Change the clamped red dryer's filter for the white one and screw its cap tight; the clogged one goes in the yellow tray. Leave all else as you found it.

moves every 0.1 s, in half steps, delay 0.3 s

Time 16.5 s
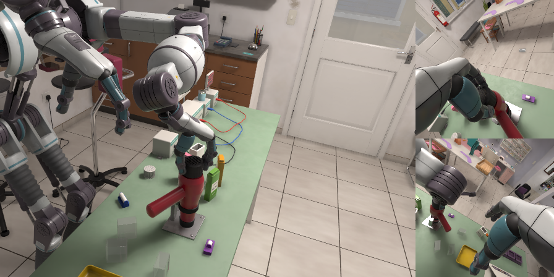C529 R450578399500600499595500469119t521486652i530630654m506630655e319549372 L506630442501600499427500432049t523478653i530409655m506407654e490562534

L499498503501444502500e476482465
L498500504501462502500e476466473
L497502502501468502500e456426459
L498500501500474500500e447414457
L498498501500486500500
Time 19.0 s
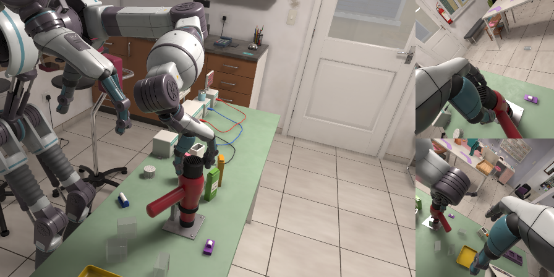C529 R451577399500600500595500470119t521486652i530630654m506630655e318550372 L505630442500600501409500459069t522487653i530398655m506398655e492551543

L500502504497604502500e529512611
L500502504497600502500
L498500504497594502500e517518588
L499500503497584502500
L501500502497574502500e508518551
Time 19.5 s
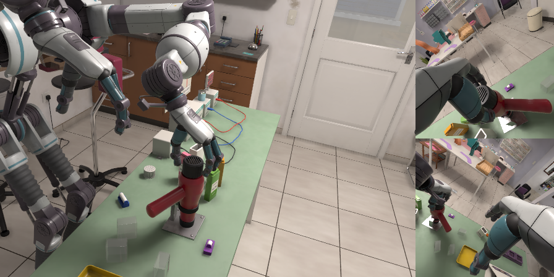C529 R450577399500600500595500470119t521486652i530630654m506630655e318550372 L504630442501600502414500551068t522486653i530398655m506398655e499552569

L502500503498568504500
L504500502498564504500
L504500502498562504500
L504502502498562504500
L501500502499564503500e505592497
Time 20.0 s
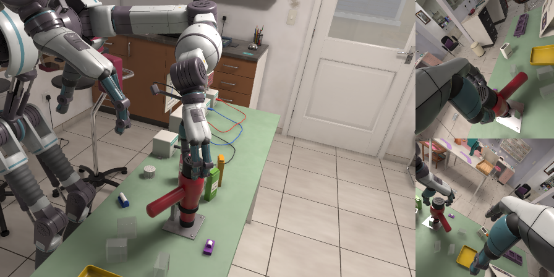C529 R450577399500600500595500469119t521486652i530630654m506630655e318550372 L504630443502600501469500595068t522486653i530398655m506398655e501557581

L501502502499568503500e502626480
L503504501500572504500e494612461
L504506502502576503500
L503500501501584502500
L500502500501588502500
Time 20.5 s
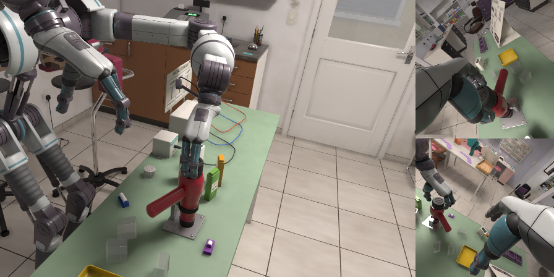C529 R450577399500600499595500469119t521486652i530630654m506630655e318550372 L504630443501600499528501596068t522486653i530398655m506398655e502580578

L499500498501584502500e481502406
L502500499503572501500
L502500499503544501500
L500502500503518501500
hold
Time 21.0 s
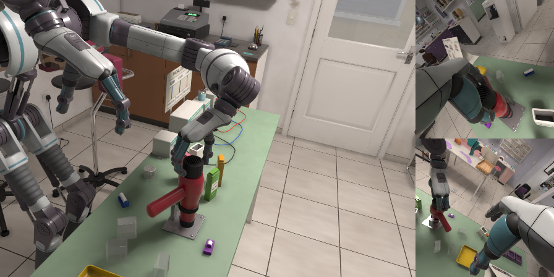C529 R450577399500600499595500469119t521486652i530630654m506630655e318549372 L504630444500600498586501552068t522486653i530398655m506398655e498585558

hold
L500500500502498499500t500498500i500501500m500502500
Lt500495500i500505500m500506500
L500500500500498500500t500491500i500508500m500509500
L500500500500498500500t500489500i500510500m500510500
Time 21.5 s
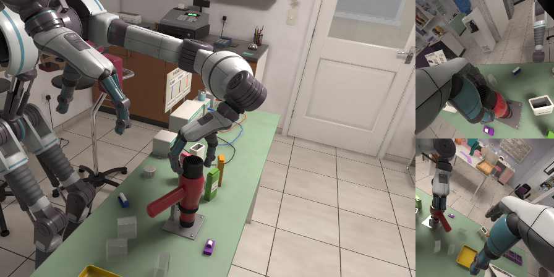C529 R450577400500600499595500469119t521486652i530630654m506630655e318549372 L505630444499600499592501540068t522486653i530398655m506398655e497585555

L500500500500498500500t500489500i500511500m500511500
L500500500500496500500t499500500i500502499m500501499
L501502502500496500500t500489498i500507498m500504498
L503502501500490500500t502477495i500513497m500507497
L501500502500472500500t503472493i500517496m500510497
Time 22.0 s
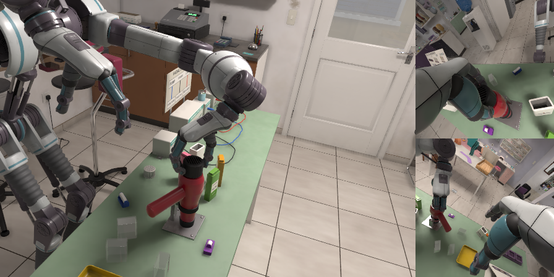C529 R450577399500600499595500469119t521486652i530630654m506630655e318549372 L504630443500600500591500541051t522478654i530407655m506406656e497585555

L500500500500450500500t503474494i499517497e514500557
L498500501500426500500t502472493i499520496m500513497
L498498501500412500500e519474594
L500498500497414499500e516456586
L500498500497422499500
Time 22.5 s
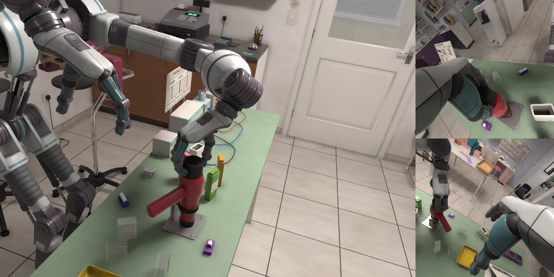C529 R450577399500600500595500469119t521486652i530630654m506630655e318550372 L504630443500600501577499564049t522476653i530407654m506406654e500585566

L500498500497426499500e507448552
L502498499497428499500
L502498499497432499500
L500500500500434500500e501478509
L502498499500432500500e500496500
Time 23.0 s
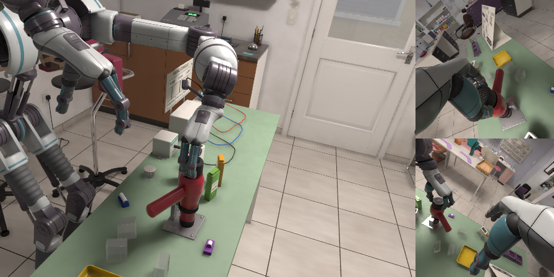C529 R450577399500600500595500469119t521486652i530630654m506630655e318549372 L504630443500600500514500599049t522476653i530407654m505406654e502572582

L502500499499430498500
L502500499501428497500
L502500499502420499500
L502500499502410499500e493482440
L502500499502404499500
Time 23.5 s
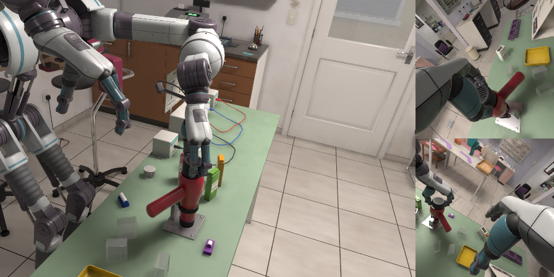C529 R450577399500600499595500469119t521486652i530630654m506630655e318549372 L504630442500600499453501588049t522476653i530407654m505406654e502569580

L503500498503398498500e483484405
L504500500504396500500
L504500500504396500500e472502390
L503500501504396500500e464476390
L503500501504394500500e454438389
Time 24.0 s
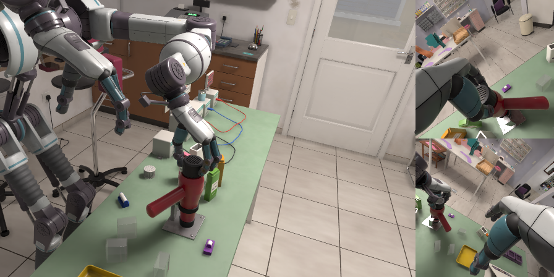C529 R450577399500600499595500469119t521486652i530630654m506630655e318549372 L504630442500600498403500523049t523477653i530408654m505407654e499567560

L503500501504394500500e454458399
L501498502504396500500e458500411
L502498503504396502500e457492416
L502498503504396502500e452468424
L501496502503414501500e458464441
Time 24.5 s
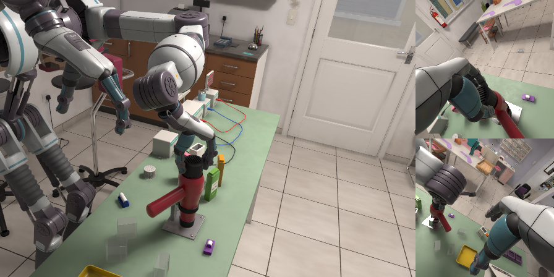C529 R450577399500600499595500469119t521486652i530630654m506630655e318549372 L505630442501600499426500433049t522477653i530408654m505407654e490561534

L501496502502442499500e473480465
L498496501500462500500e478470476
L498498501501470502500e462436465
L500498500501472502500e447416457
L500488500500482500500
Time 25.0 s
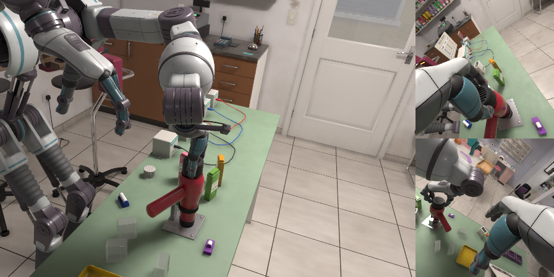C529 R450577399500600499595500469119t521486652i530630654m506630655e318549372 L506629443501600500491501400049t522478653i530409654m505407654e481554521

L500488500
L501494502
Lt500470493i499518496m502510497
hold
hold
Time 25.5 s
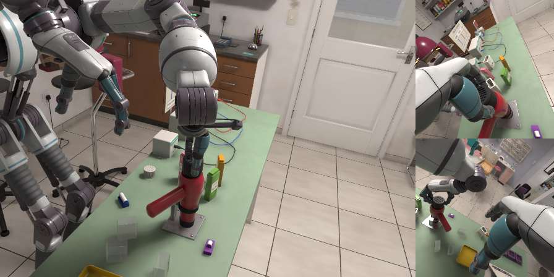C529 R450578399500600500595500469119t521486652i530630654m506630655e318549372 L506628443500600501507501400049t522478653i530409654m505408654e474543516

hold
L500496500500502500500
Rt500503501i500497501m500496500 L500476500500514500500
Rt500507501i500493501m500493500 L500452500500526500500e509480522
Rt500510501i500490501m500490500 L500428504500540500500t503470493e523480540
